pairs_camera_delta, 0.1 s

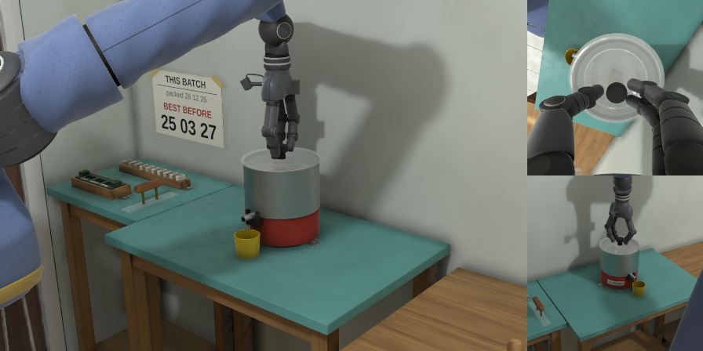R 36 -69 1663, 3 95 32, 35 -31 88, 38, tips 0 -31 177, 15 29 178, -15 30 178. Camera 684, -3 -95 -32

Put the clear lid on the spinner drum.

position x=-1 y=-15 z=-6 grip=+17 thumb thumb_x=+0 thumb_y=-8 thumb_z=+0 index index_x=+0 index_y=+9 index_z=+0 middle middle_x=+0 middle_y=+8 middle_z=+0
